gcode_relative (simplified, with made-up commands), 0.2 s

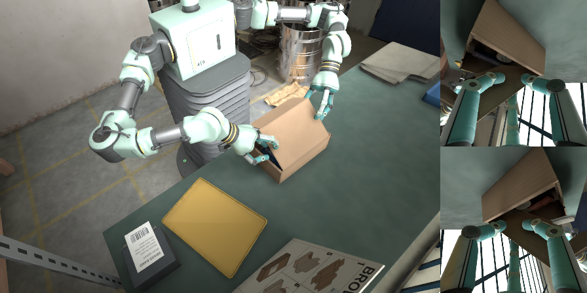R 534 -86 898, 35 64 -68, -39 76 52, 34, tips 0 -23 147, 22 13 148, -22 15 148. L 535 143 899, 35 -64 -68, 39 77 -51, 34, tips 0 23 147, 22 -13 148, -21 -15 147. Base. Camera 838 -431 1503, -54 31 -78, 59 80 -10

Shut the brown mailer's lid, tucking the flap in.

T1 G91 G1 X-0.5 Y-0.2 Z0.1 A0.0 B0.0 C0.0 S19.2
T2 G91 G1 X0.0 Y0.0 Z0.0 A0.0 B0.0 C0.0 S18.9
T2 M100 (index) -1.3 1.1 -0.7
T2 M100 (middle) 0.7 0.7 -0.9
